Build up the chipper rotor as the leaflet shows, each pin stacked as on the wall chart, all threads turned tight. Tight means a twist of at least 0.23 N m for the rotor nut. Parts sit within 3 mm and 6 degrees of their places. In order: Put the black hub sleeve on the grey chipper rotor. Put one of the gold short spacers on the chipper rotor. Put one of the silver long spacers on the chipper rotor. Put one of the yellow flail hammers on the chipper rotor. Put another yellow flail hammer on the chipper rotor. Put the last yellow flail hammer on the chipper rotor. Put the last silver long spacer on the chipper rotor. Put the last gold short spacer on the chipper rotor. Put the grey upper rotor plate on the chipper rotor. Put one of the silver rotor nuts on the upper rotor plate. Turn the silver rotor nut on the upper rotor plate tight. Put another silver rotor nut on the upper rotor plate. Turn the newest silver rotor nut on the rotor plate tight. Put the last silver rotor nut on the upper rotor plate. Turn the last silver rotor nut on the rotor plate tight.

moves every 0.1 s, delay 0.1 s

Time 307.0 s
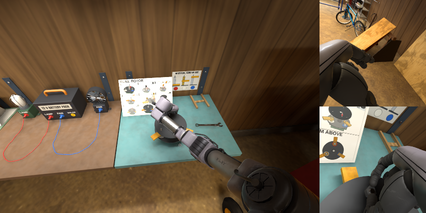C545 R521684414499600500574501567005t515531608i522557609m505545563r488543556l472540551e543635324 L363585184418557502503500600096t515512623i526395624m505394625r484394622l460398603e438630196 E442545

R500501498499524499500t501500500i500501500m500499501r500498501l500499501
R501501499500505499500t501499500
R500502500500488499500i500502500
R501502501500468500500t500498500
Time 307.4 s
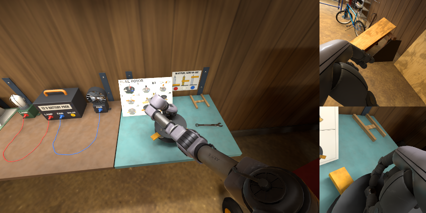C545 R521684413500600500582500558006t516530608i522559609m505544564r488541557l472539552e538632325 L363585184418557502503500600096t515512623i526395624m505394625r484394622l460398603e438630196 E442545

R501501502500452500500t500496500i500504500
R501500501500444500500t500495500i501507500m500500503r500500502l500499502
R500499501500443501500t500496501i501505501m500500506r500499505l500499504
R499499502500442501500t500499501m500500506r500499506l500499505
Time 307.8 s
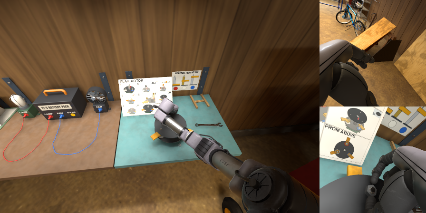C545 R521685414501600500519500598014t515525608i523565609m505544567r488541559l473538554e563639322 L363585184418557503503500600096t515512623i526395624m505394625r484394622l460398603e438630196 E442545

R499499501500444501500t500502500m500500506r500499506l500499505
R498498501500446502500t500502500m500500504r500500504
R498498501499451502500m500500503
R499498501499454502500r500500501
